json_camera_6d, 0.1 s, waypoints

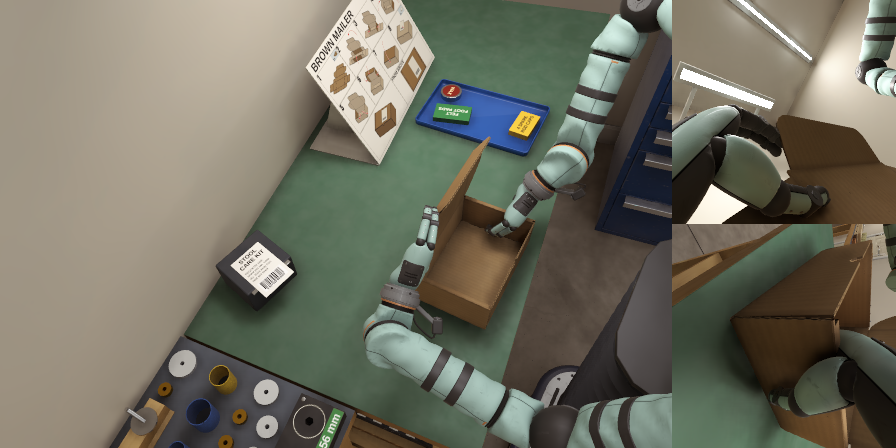R 343 -1 1154, -29 24 93, -57 74 -37, 4, tips 11 38 103, 17 55 104, 4 55 104. L 154 3 917, 25 -71 66, -14 64 75, 52, tips 22 -8 104, 15 -74 105, 4 -72 105. Base. Camera 996, -13 -58 -81
{"right": {"position": [0.343, -0.001, 1.154], "rotation": [0.770, 0.633, 0.084, -0.566, 0.737, -0.368], "gripper": 0.004, "thumb": [0.011, 0.038, 0.103], "index": [0.017, 0.055, 0.104], "middle": [0.004, 0.055, 0.104]}, "left": {"position": [0.154, 0.003, 0.917], "rotation": [0.957, 0.283, -0.062, -0.142, 0.645, 0.751], "gripper": 0.052, "thumb": [0.022, -0.008, 0.104], "index": [0.015, -0.074, 0.105], "middle": [0.004, -0.072, 0.105]}, "base": [0.000, 0.000, 0.000]}

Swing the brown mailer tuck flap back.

{"right": {"position": [0.343, 0.002, 1.159], "rotation": [0.766, 0.635, 0.104, -0.561, 0.738, -0.374], "gripper": 0.000, "thumb": [0.017, 0.066, 0.088], "index": [0.018, 0.042, 0.100], "middle": [0.004, 0.049, 0.102]}, "left": {"position": [0.160, 0.009, 0.922], "rotation": [0.902, 0.402, 0.158, -0.371, 0.533, 0.760], "gripper": 0.054, "thumb": [0.006, -0.005, 0.104], "index": [0.018, -0.071, 0.105], "middle": [0.004, -0.072, 0.105]}, "base": [0.000, 0.000, 0.000]}
